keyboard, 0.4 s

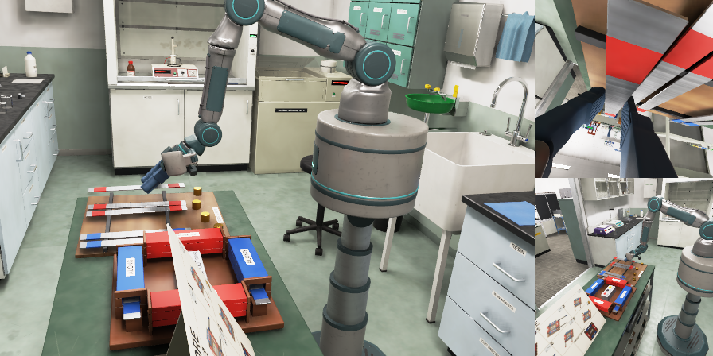R -331 545 1328, -71 68 -22, 29 0 -96, 29. Base. Camera 1492, 2 35 94, 100 -6 0

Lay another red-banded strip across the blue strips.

> d50 r10 s47 x29
